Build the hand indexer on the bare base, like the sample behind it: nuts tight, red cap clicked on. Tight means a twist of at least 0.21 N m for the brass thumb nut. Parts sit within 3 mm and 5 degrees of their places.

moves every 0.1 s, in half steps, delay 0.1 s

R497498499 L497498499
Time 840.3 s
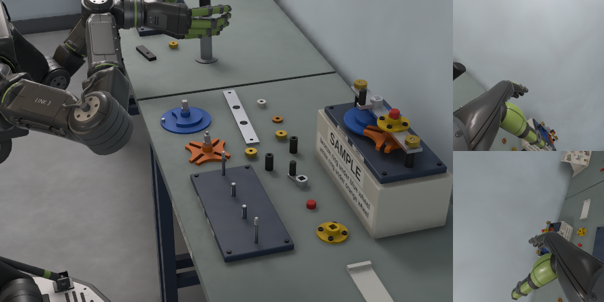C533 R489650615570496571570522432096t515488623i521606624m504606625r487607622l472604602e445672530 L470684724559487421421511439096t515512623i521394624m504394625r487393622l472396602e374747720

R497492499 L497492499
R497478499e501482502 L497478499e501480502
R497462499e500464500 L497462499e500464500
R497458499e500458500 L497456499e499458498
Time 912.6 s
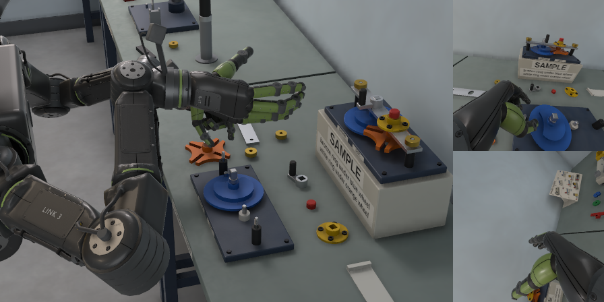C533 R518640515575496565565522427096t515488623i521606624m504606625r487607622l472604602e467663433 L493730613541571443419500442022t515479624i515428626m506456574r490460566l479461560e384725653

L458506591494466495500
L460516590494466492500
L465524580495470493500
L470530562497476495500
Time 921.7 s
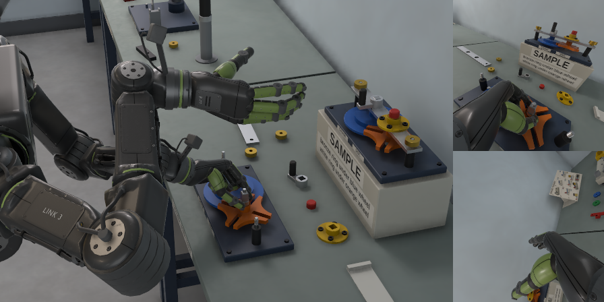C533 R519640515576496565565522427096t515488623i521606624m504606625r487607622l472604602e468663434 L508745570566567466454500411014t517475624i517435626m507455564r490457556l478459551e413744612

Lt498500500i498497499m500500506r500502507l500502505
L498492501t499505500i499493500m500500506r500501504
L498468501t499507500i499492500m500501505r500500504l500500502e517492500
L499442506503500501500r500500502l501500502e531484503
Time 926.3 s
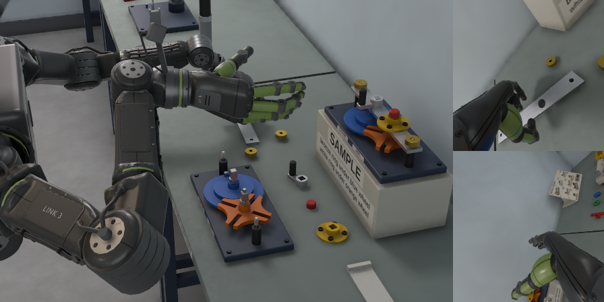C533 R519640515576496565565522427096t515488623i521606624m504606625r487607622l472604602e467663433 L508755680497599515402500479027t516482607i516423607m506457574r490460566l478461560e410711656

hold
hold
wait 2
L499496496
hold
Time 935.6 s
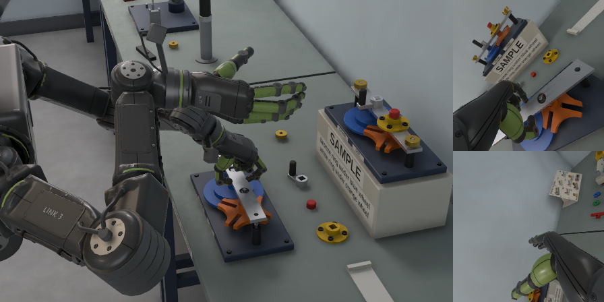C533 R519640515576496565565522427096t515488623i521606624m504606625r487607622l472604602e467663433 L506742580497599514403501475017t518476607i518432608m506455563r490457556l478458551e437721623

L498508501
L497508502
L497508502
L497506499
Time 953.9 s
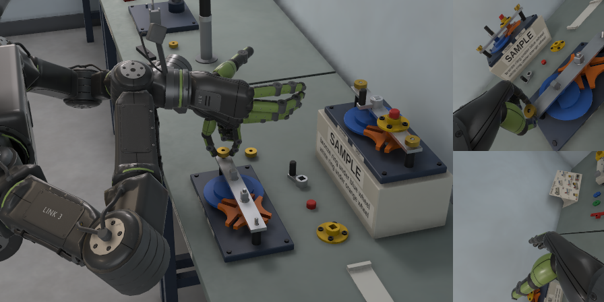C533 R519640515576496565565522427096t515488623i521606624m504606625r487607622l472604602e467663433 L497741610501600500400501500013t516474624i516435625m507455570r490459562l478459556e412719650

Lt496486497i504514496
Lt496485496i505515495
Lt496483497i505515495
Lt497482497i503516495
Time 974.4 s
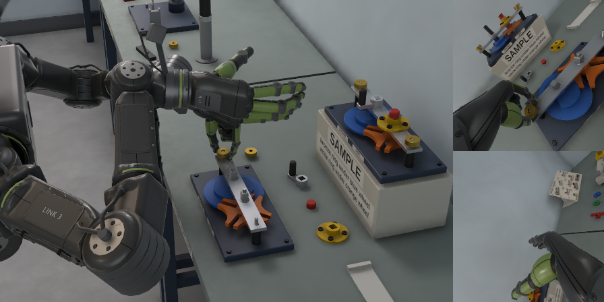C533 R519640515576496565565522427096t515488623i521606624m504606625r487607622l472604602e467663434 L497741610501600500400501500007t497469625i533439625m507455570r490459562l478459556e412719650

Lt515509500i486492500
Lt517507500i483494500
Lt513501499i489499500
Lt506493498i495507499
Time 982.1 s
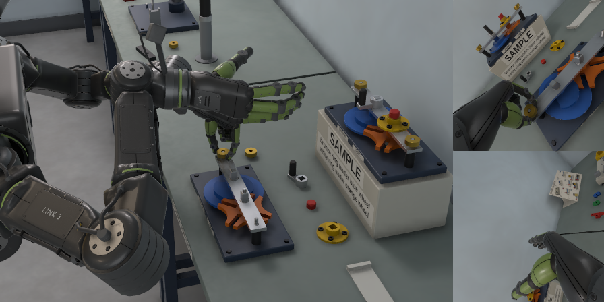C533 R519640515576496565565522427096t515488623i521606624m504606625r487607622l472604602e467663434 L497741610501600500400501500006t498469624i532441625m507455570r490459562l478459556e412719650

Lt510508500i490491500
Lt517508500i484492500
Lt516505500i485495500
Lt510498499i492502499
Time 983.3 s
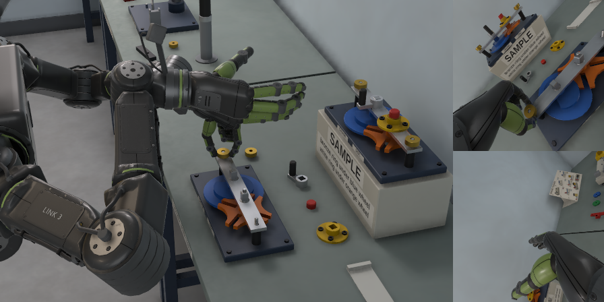C533 R519640515576496565565522427096t515488623i521606624m504606625r487607622l472604602e467663433 L497741610501600500400501500013t512474624i518435625m507455570r490459562l478459556e412719650

Lt497482497i504515496
Lt499482497i501515496
Lt501482498i499515496
Lt496496500i503502500
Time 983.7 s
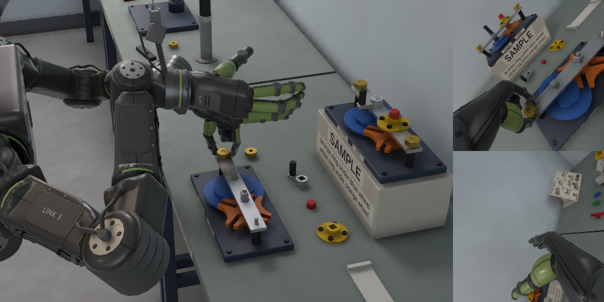C533 R519640515576496565565522427096t515488623i521606624m504606625r487607622l472604602e467663433 L497741610501600500400501500007t503470624i528440625m507455570r490459562l478459556e412719650

Lt495499500i504499500
Lt495501500i504496500
Lt499503500i501495500
Lt507507500i494492500
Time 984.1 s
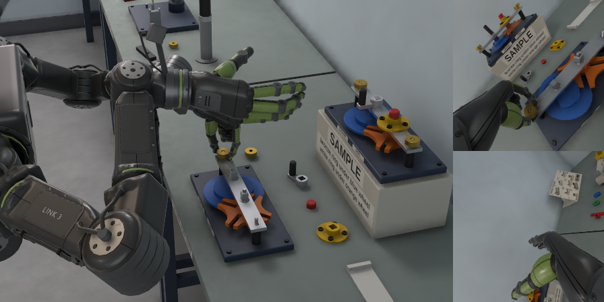C533 R519640515576496565565522427096t515488623i521606624m504606625r487607622l472604602e467663434 L497741610501600500400501500006t497469625i532440625m507455570r490459562l478459556e412719650

Lt515508499i486492500
Lt518507499i484494500
Lt513502499i489499500
Lt507494499i496507499
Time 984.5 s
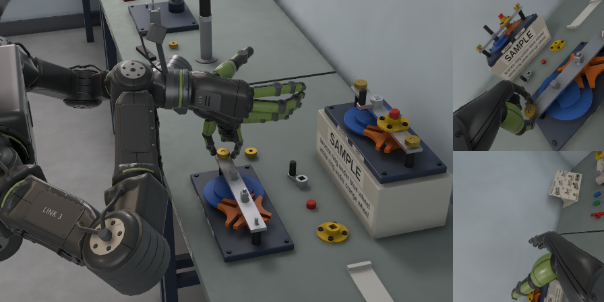C533 R519640515576496565565522427096t515488623i521606624m504606625r487607622l472604602e467663433 L497741610501600500400501500019t513477624i518430625m507455570r490459562l478459556e412719650

Lt502487498i500514498
Lt501485497i502515497
Lt497487498
Lt497487497i503513496
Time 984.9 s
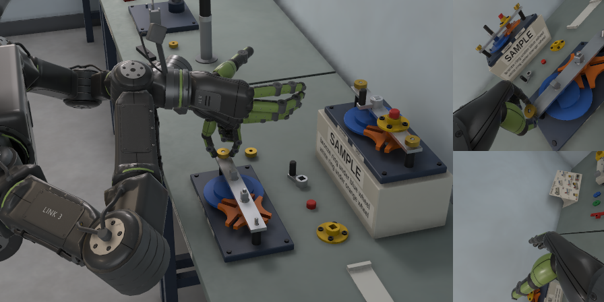C533 R519640515576496565565522427096t515488623i521606624m504606625r487607622l472604602e467663433 L497741610501600500400501500013t517474624i515435625m507455570r490459562l478459556e412719650

Lt496486497i504514496
Lt496485497i505514496
Lt496484497i505515496
Lt496483497i503515496
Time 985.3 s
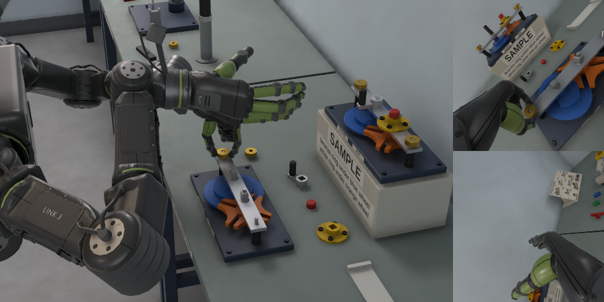C533 R519640515576496565565522427096t515488623i521606624m504606625r487607622l472604602e467663433 L497741610501600500400501500013t512473624i519435625m507455570r490459562l478459556e412719650

Lt498482497i502516495
Lt500482498i500515496
Lt502482498i499514496
Lt496498500i504500500
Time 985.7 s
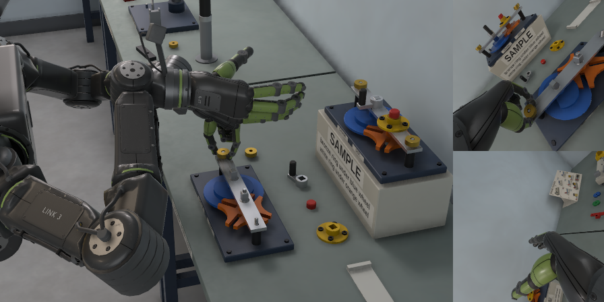C533 R519640515576496565565522427096t515488623i521606624m504606625r487607622l472604602e467663433 L497741610501600500400501500006t502469625i528441625m507455570r490459562l478459556e412719650

Lt495501499i505497500
Lt497503499i503495500
Lt503506500i497492500
Lt512508500i489491500
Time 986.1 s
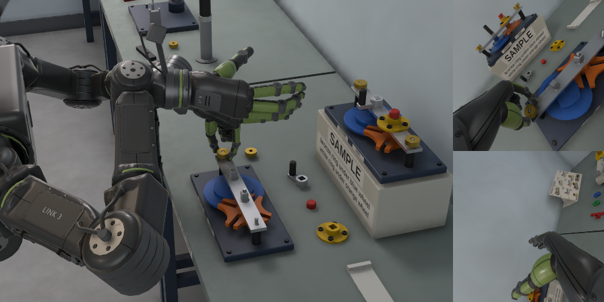C533 R519640515576496565565522427096t515488623i521606624m504606625r487607622l472604602e467663434 L497741610501600500400501500008t497470624i533438625m507455570r490459562l478459556e412719650

Lt517508500i483493500
Lt515504500i486497500
Lt509497499i493504499
Lt503489498i499511498
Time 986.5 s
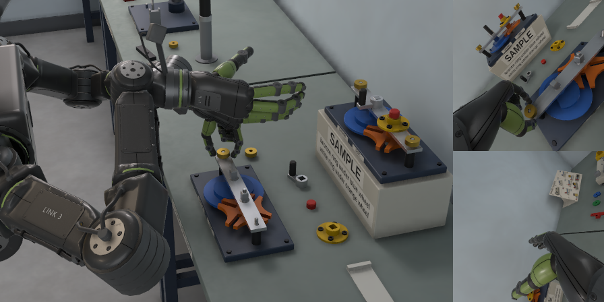C533 R519640515576496565565522427096t515488623i521606624m504606625r487607622l472604602e467663433 L497741610501600500400501500019t515478624i515430625m507455570r490459562l478459556e412719650

Lt501484497i502515497
Lt497486497i502514497
hold
Lt496486497i503514496
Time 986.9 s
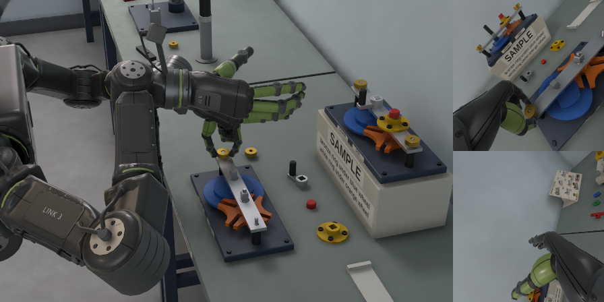C533 R519640515576496565565522427096t515488623i521606624m504606625r487607622l472604602e467663433 L497741610501600500400501500013t516473624i515434625m507455570r490459562l478459556e412719650

Lt496486497i505514496
Lt496484497i506515496
Lt496483497i505515496
Lt498482497i503515496
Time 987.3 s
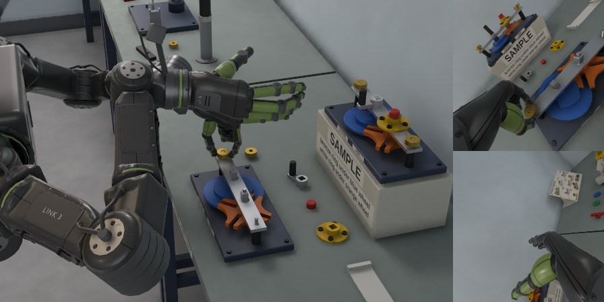C533 R519640515576496565565522427096t515488623i521606624m504606625r487607622l472604602e467663433 L497741610501600500400501500013t510473624i521436625m507455570r490459562l478459556e412719650

Lt499482498i501515496
Lt501482498i499515496
Lt496496500i503501500
Lt495500499i504498500
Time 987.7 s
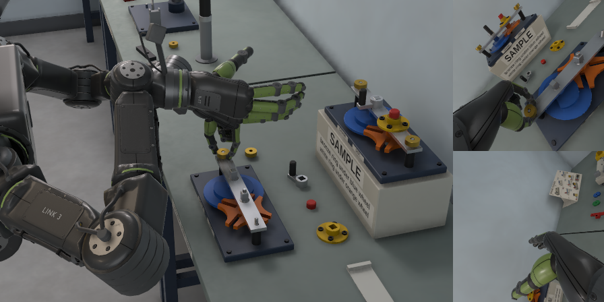C533 R519640515576496565565522427096t515488623i521606624m504606625r487607622l472604602e467663434 L497741610501600500400501500004t501468625i529442625m507455570r490459562l478459556e412719650

Li504496500
Lt500504500i500494500
Lt509508500i493492500
Lt516509500i485492500
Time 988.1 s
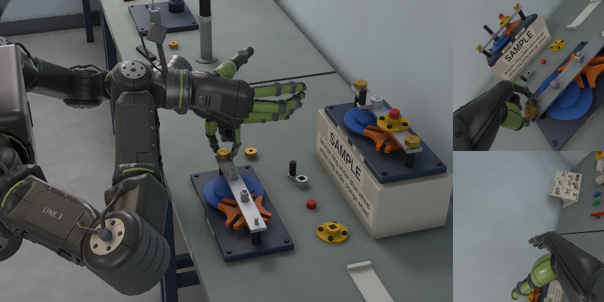C533 R519640515576496565565522427096t515488623i521606624m504606625r487607622l472604602e467663434 L497741610501600500400501500009t498471624i531437625m507455570r490459562l478459556e412719650

L497498499t517506500i484494500
Lt511500500i490501500
Lt505492499i497509499
Lt502485497i501515497
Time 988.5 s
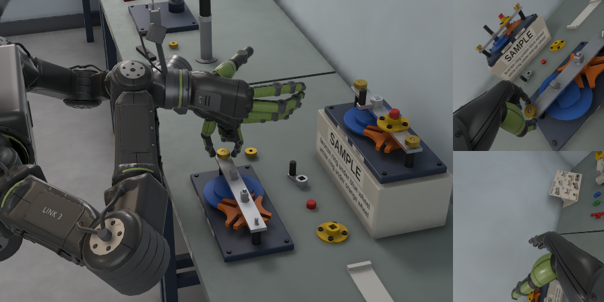C533 R519640515576496565565522427096t515488623i521606624m504606625r487607622l472604602e467663433 L497741610501600500400501500018t516477624i515431625m507455570r490459562l478459556e412719650

Lt498486497i502515497
hold
Lt497486497i503513496
Lt496486497i504514496
Lt496485497i505514496
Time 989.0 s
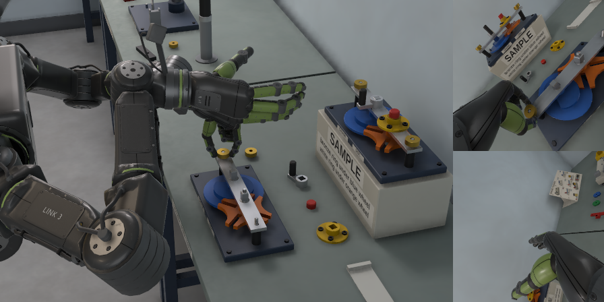C533 R519640515576496565565522427096t515488623i521606624m504606625r487607622l472604602e467663433 L497741610501600500400501500013t514474624i516435625m507455570r490459562l478459556e412719650

Lt496483497i505515496
Lt497482497i504515496
Lt498482498i502516496
Lt500482498i500515496
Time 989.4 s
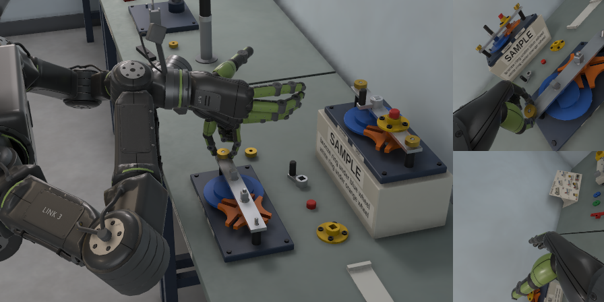C533 R519640515576496565565522427096t515488623i521606624m504606625r487607622l472604602e467663433 L497741610501600499400501500010t506472625i525438625m507455570r490459562l478459556e412719650

Lt496495500i504503500
Lt496498500i505500500
Lt495500500i505497500
Lt498502499i502496499
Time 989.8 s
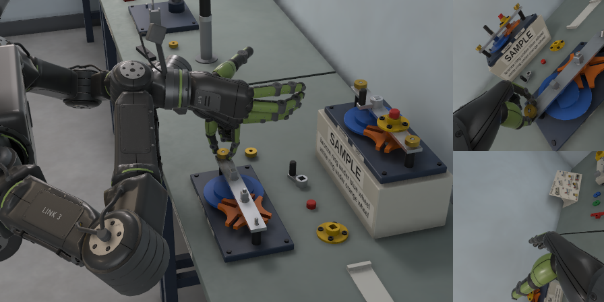C533 R519640515576496565565522427096t515488623i521606624m504606625r487607622l472604602e467663434 L497741610501600500400501500006t500469625i530441625m507455570r490459562l478459556e412719650

Lt505506499i495492500
Lt514508499i488491500
Lt518508499i484493500
Lt514503500i487498500
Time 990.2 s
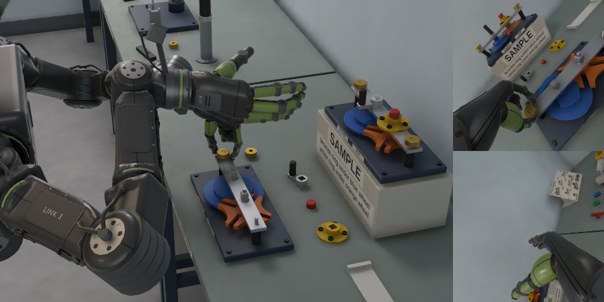C533 R519640515576496565565522427096t515488623i521606624m504606625r487607622l472604602e467663434 L497742610501600500400501500014t503474624i527433625m507455570r490459562l478459556e412719650

Lt508495499i494506499
Lt503488498i500513498
Lt501484497i502516497
Lt497487498
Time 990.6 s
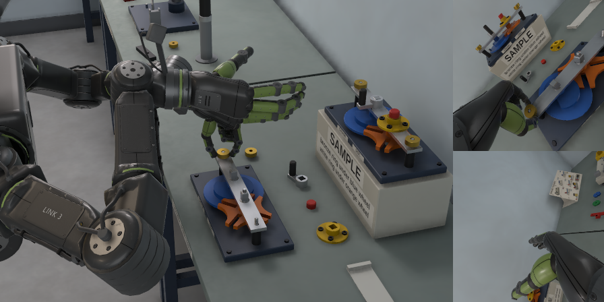C533 R519640515576496565565522427096t515488623i521606624m504606625r487607622l472604602e467663433 L497742610501600500400501500013t517474624i515434625m507455570r490459562l478459556e412719650

Lt496487497i502513496
Lt496486497i504514496
Lt496485497i505514496
Lt496484497i505515496
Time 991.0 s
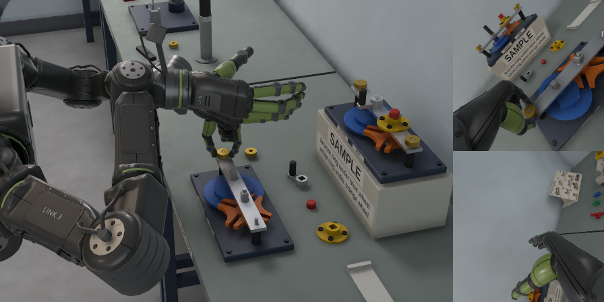C533 R519640515576496565565522427096t515488623i521606624m504606625r487607622l472604602e467663433 L497741610501600500400501500013t512473624i519435625m507455570r490459562l478459556e412719650

Lt496483497i504515496
Lt498482497i503516495
Lt500482498i501516496
Lt502482498
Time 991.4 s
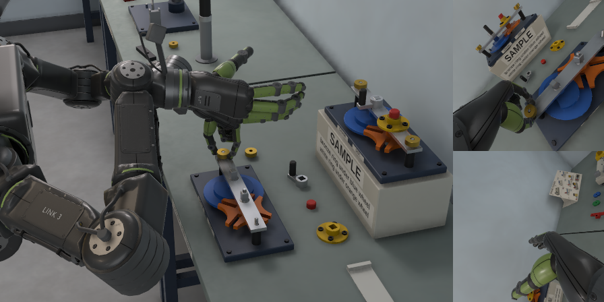C533 R519640515576496565565522427096t515488623i521606624m504606625r487607622l472604602e467663433 L497741610501600500400501500007t503470625i528440625m507455570r490459562l478459556e412719650

Lt496497500i503500500
Lt495500500i505497500
Lt496502500i504496500
Lt502504499i499494500
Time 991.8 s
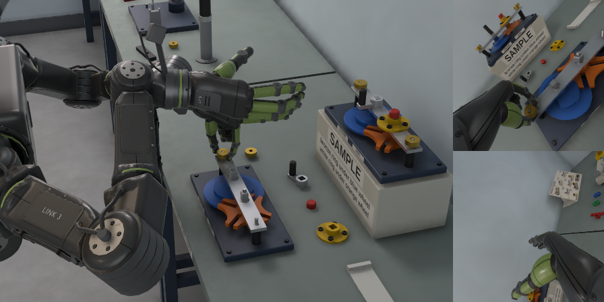C533 R519640515576496565565522427096t515488623i521606624m504606625r487607622l472604602e467663434 L497742610501600500400501500007t497470625i533439625m507455570r490459562l478459556e412719650

Lt510507499i490492500
Lt517508499i484492500
L497498499t516506500i485495500
Lt511499499i492502499
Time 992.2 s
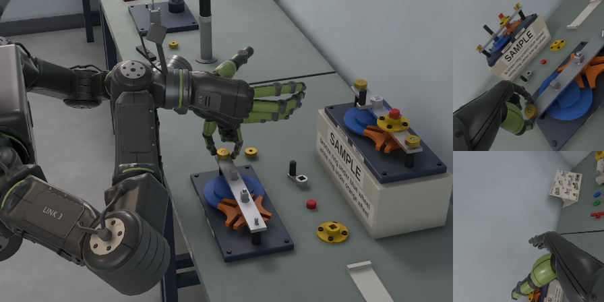C533 R519640515576496565565522427096t515488623i521606624m504606625r487607622l472604602e467663433 L497741610501600500400501500019t513477624i518430625m507455570r490459562l478459556e412719650

Lt505491498i498510498
Lt501485497i501515497
Lt497486497i502514497
hold
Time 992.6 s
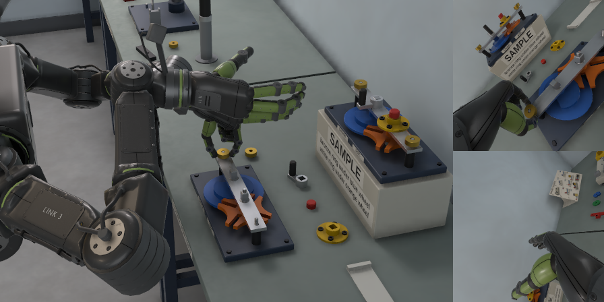C533 R519640515576496565565522427096t515488623i521606624m504606625r487607622l472604602e467663433 L497742610501600500400501500013t516474624i515435625m507455570r490459562l478459556e412720650

Lt496487497i503513496
Lt496486497i504514496
Lt496485497i505514496
Lt496483497i505515496
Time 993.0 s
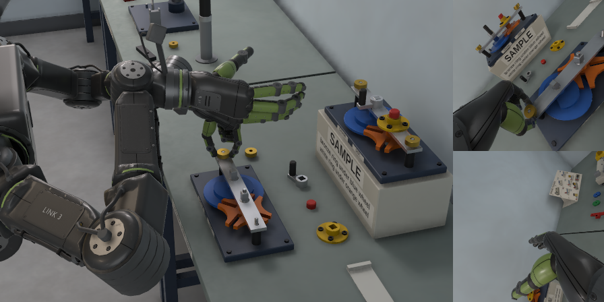C533 R519640515576496565565522427096t515488623i521606624m504606625r487607622l472604602e467663433 L497742610501600500400501500013t511473624i519436625m507455570r490459562l478459556e412720650

Lt497482497i504515496
Lt499482498i502515496
Lt501482498i500515496
Lt496496500i504502500
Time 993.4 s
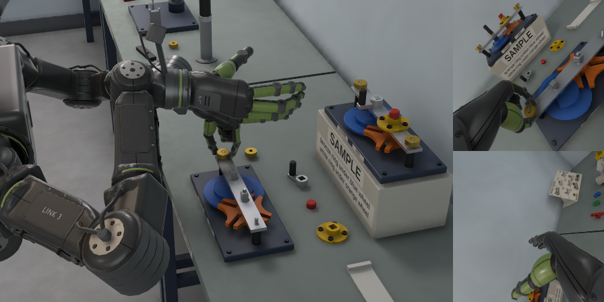C533 R518640515576496565565522427096t515488623i521606624m504606625r487607622l472604602e467663433 L497741610501600500400501500006t502469625i528441625m507455570r490459562l478459556e412719650

Lt495499500i504499500
Lt496501500i505497501
Lt500503499i501495500
Lt507507500i494492500
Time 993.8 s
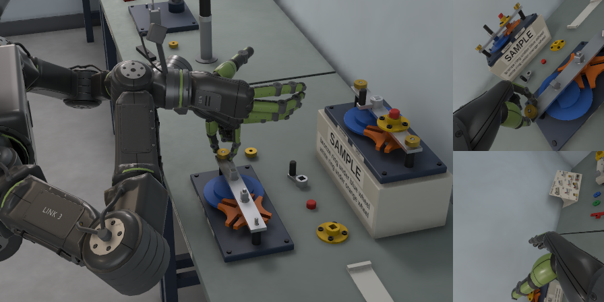C533 R519640515576496565565522427096t515488623i521606624m504606625r487607622l472604602e467663434 L497742610501600500400501500007t497470624i533439625m507455570r490459562l478459556e412719650

Lt515508500i486491500
Lt517507500i483493500
Lt513501500i489499500
Lt506493499i495507499
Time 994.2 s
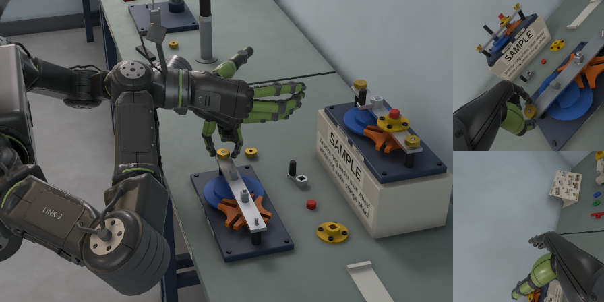C533 R519640515576496565565522427096t515488623i521606624m504606625r487607622l472604602e467663433 L497742610501600500400501500020t515477625i516430625m507455570r490459562l478459556e412720650

Lt502486497i501514497
Lt501485497i502516497
Lt497487497i502514497
Li503513496
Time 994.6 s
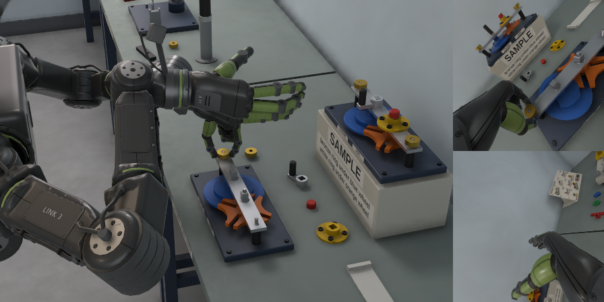C533 R519640515576496565565522427096t515488623i521606624m504606625r487607622l472604602e467663433 L497742610501600500400501500013t516474624i515435625m507455570r490459562l478459556e412720650

Lt496486497i504514496
Lt496485497i505514496
Lt496484497i505514496
Lt496482497i504515496
